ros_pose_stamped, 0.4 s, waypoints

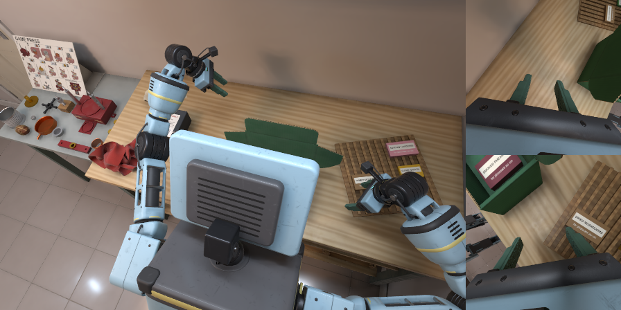R 437 -305 130, 15 36 -92, 91 -41 -1, 84. L 691 214 251, 19 -52 -83, -94 -34 0, 46. Base. Camera 68 -144 1034, 41 27 -87, 30 -94 -15
right_pose: {position: {x: 0.4370, y: -0.3053, z: 0.1301}, orientation: {x: -0.824, y: -0.531, z: -0.165, w: 0.111}}
right_gripper: {position: 0.0837}
left_pose: {position: {x: 0.6907, y: 0.2143, z: 0.2511}, orientation: {x: 0.783, y: -0.551, z: 0.236, w: 0.165}}
left_gripper: {position: 0.0459}
base: {forward: 0.0000, left: 0.0000, turn_left: 0.000}

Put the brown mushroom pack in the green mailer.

right_pose: {position: {x: 0.4716, y: -0.3615, z: 0.1177}, orientation: {x: -0.707, y: -0.679, z: -0.144, w: 0.138}}
right_gripper: {position: 0.0807}
left_pose: {position: {x: 0.6910, y: 0.2144, z: 0.2510}, orientation: {x: 0.784, y: -0.549, z: 0.235, w: 0.168}}
base: {forward: 0.0002, left: -0.0005, turn_left: 0.000}
